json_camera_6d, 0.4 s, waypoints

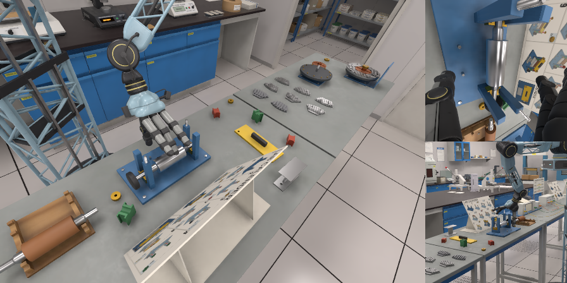R -175 8 679, 26 88 39, 65 13 -74, 152, tips 0 -92 176, 30 122 159, 0 90 178, -30 123 158. Camera 626, 9 -69 -71
{"arm": {"position": [-0.175, 0.008, 0.679], "rotation": [0.711, -0.446, 0.544, 0.654, 0.135, -0.744], "gripper": 0.152, "thumb": [0.000, -0.092, 0.176], "index": [0.030, 0.122, 0.159], "middle": [0.000, 0.090, 0.178], "ring": [-0.030, 0.123, 0.158]}}

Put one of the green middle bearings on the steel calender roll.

{"arm": {"position": [-0.157, -0.035, 0.677], "rotation": [0.743, -0.473, 0.473, 0.586, 0.116, -0.802], "gripper": 0.138, "thumb": [0.000, -0.080, 0.175], "index": [0.030, 0.125, 0.156], "middle": [0.000, 0.078, 0.178], "ring": [-0.030, 0.125, 0.157]}}
